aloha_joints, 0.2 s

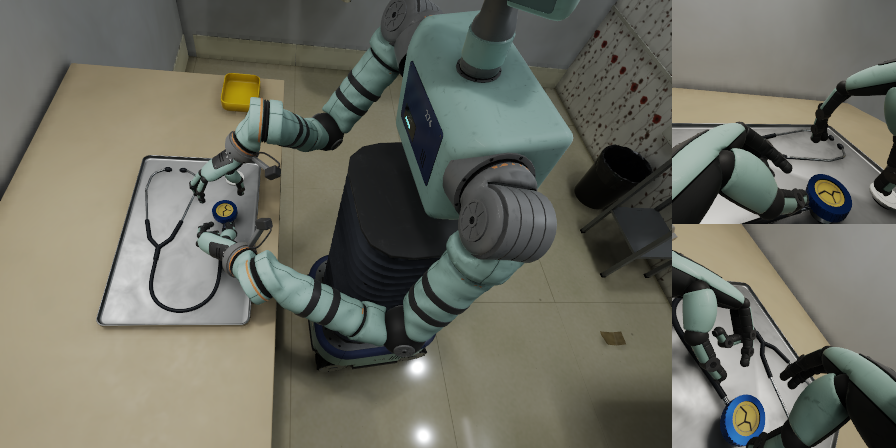R joints 36 0 -27 113 43 -132 77, 469 -21 897, 0 0 -100, 99 12 0, 64, tips 13 1 104, 18 78 106, 3 77 105. L joints 18 13 -11 109 69 -71 54, 476 38 870, -8 -83 -55, -99 10 0, 12, tips 13 -22 105, 13 -56 105, 5 -37 62. Torso joints 231. Base. Camera 396 479 1561, -20 -51 -83, -98 16 13
[0.316, 0.219, -0.197, 1.911, 1.198, -1.231, 0.947, 0.15, 0.013, -0.022, 0.105, 0.013, -0.056, 0.105, 0.005, -0.037, 0.062, 0.636, -0.005, -0.465, 1.979, 0.742, -2.303, 1.340, 0.80, 0.013, 0.001, 0.104, 0.018, 0.078, 0.106, 0.003, 0.077, 0.105, 0.231, 0.000, 0.000, 0.000]

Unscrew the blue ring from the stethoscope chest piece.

[0.309, 0.221, -0.253, 1.865, 1.158, -1.141, 0.909, 0.15, 0.013, -0.022, 0.104, 0.013, -0.056, 0.105, 0.005, -0.037, 0.062, 0.633, 0.029, -0.512, 1.964, 0.725, -2.284, 1.422, 0.80, 0.013, 0.000, 0.105, 0.018, 0.078, 0.106, 0.003, 0.078, 0.105, 0.231, 0.000, 0.000, 0.000]
